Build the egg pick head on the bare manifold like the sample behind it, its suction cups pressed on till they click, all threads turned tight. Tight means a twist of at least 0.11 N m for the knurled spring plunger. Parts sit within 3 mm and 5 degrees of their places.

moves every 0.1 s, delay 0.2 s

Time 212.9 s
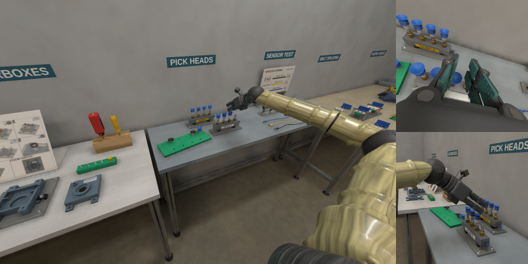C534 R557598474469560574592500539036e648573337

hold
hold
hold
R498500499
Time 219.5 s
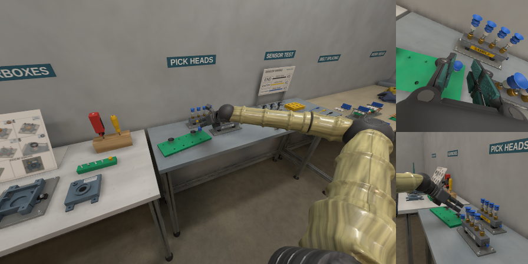C534 R511615450459561568586500552036e638568350

hold
R500500501
hold
hold
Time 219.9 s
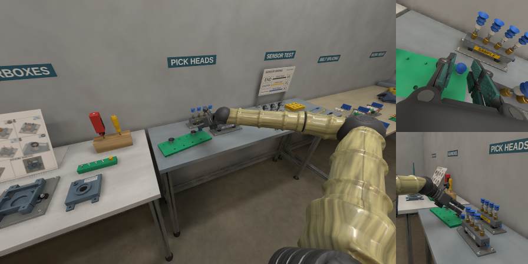C534 R509617451458560568585500552036e636568352

hold
hold
hold
R500499499
R501500500
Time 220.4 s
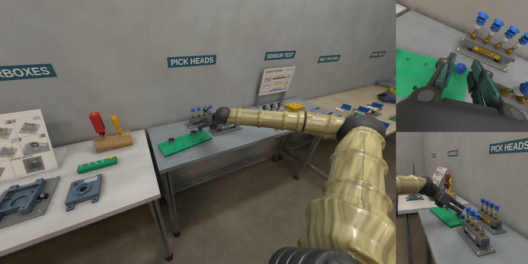C534 R509617452458560568585500552036e636568352

hold
hold
hold
hold
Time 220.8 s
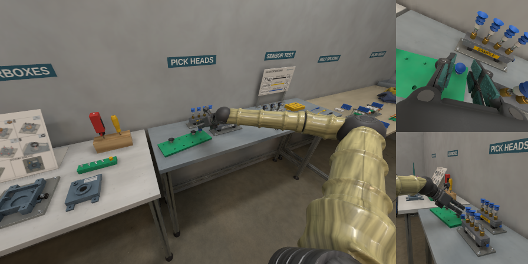C534 R509617452458560568585500552036e636568352

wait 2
R498503503
R495507508
R491511512
R490513514
R491511513
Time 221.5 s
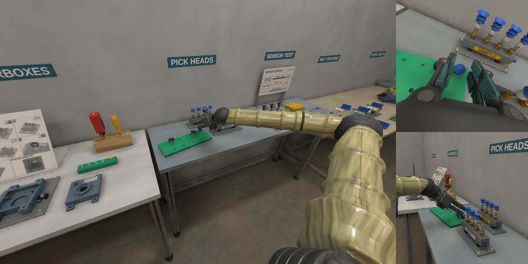C534 R508620454458560568585500552036e635567353

R493508509
R496505505
R498502503
hold
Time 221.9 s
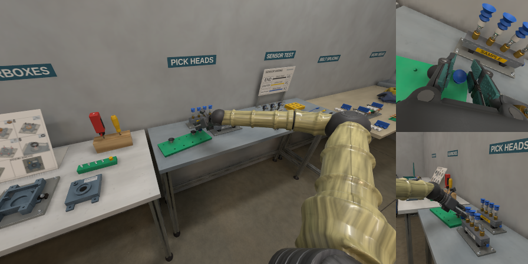C534 R505625459458561568585500552036e629566358

hold
R499499499500499500464
hold
hold
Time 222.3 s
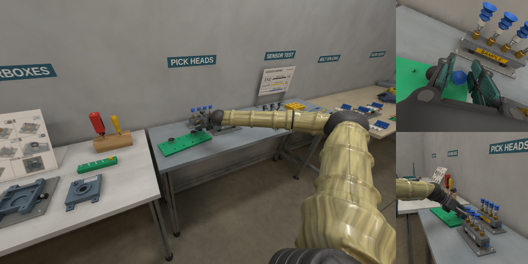C534 R505625460458560568585500552036e628566359

hold
hold
hold
R500487499
R501473500e503497497
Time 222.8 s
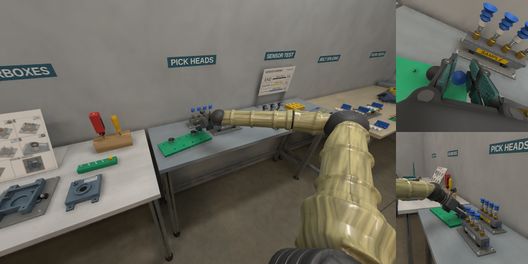C534 R505625460458560568585500553028e628566359

R506460501500501500500e506495494
R513454504501503500500e508493492
R524454508501503500500e513496488
R533460511500503500500
